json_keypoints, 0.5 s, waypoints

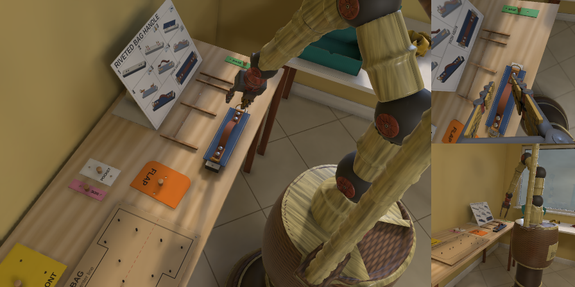R 531 -117 157, 36 -11 -92, -68 -70 -19, 43. Base. Camera -32 624 1172, 38 -45 -81, -69 -72 7
{"arm": {"points": [487.1, -103.9, 267.9, 552.2, -94.9, 162.8, 509.4, -139.0, 151.1]}, "base": [0.0, 0.0, 0.000]}

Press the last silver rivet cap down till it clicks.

{"arm": {"points": [463.8, -82.2, 272.9, 559.4, -60.4, 184.5, 487.8, -139.0, 156.1]}, "base": [0.1, 0.1, 0.000]}
